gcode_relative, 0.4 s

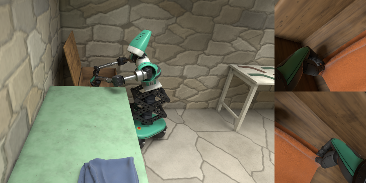R 576 -266 595, -43 -1 -90, 90 5 -43, 1, tips 17 33 125, 21 48 125, 6 49 125, -12 47 121, -28 49 109. L 568 -27 598, -42 -2 -91, -91 -4 42, 0, tips 16 -35 125, 22 -49 125, 3 -46 125, -12 -47 122, -28 -49 110. Base. Camera 613 1967 1750, -21 -86 -47, -98 18 11

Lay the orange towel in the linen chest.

T1 G91 G1 X11.1 Y-0.5 Z-23.5 A0.1 B0.9 C0.0 S0.0
T2 G91 G1 X11.8 Y-0.1 Z-23.5 A-0.1 B1.1 C0.0 S0.3
